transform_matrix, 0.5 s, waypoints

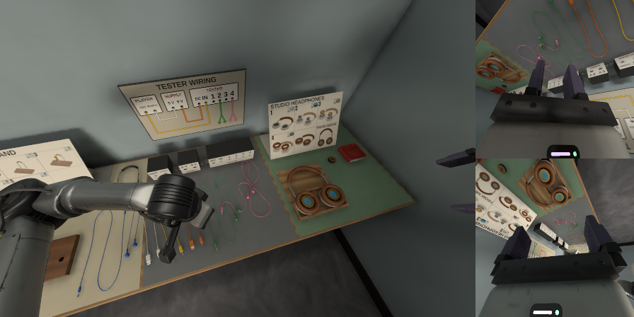R 388 -481 422, 23 16 -96, -96 20 -20, 94. L 366 106 279, 12 -9 -99, 48 88 -2, 35. Base. Head 0 54. Camera 233 0 736, 58 0 -81, 0 -100 0
right matrix: -0.158 -0.960 0.230 0.388 -0.967 0.198 0.163 -0.481 -0.202 -0.197 -0.959 0.422; gripper: 0.094
left matrix: -0.872 0.475 0.116 0.366 0.468 0.880 -0.086 0.106 -0.143 -0.021 -0.989 0.279; gripper: 0.035
base: 0.000 0.000 0.000
head: -0.001 0.950

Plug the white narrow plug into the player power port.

right matrix: -0.158 -0.960 0.230 0.388 -0.967 0.198 0.162 -0.481 -0.201 -0.197 -0.960 0.421
left matrix: -0.985 -0.107 0.132 0.331 -0.106 0.994 0.017 0.247 -0.133 0.003 -0.991 0.145
